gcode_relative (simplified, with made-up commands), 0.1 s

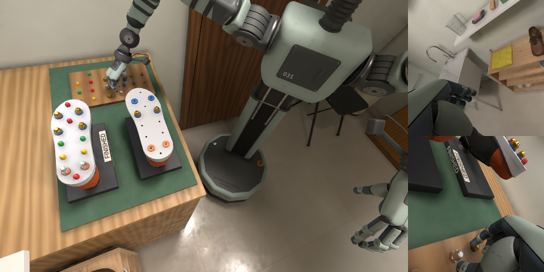R 276 -627 68, 0 0 -100, 97 -26 0, 15, tips 13 20 104, 13 59 105, 6 36 62, -8 34 55. L 546 135 379, 0 0 -100, -100 0 0, 81, tips 13 10 103, 18 -89 104, 3 -89 105, -11 -90 102. Base. Camera 750 -158 737, -53 -8 -84, -38 91 15

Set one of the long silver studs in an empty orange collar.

T1 G91 G1 X0.3 Y-0.5 Z-0.6 A0.0 B0.0 C0.0 S15.0
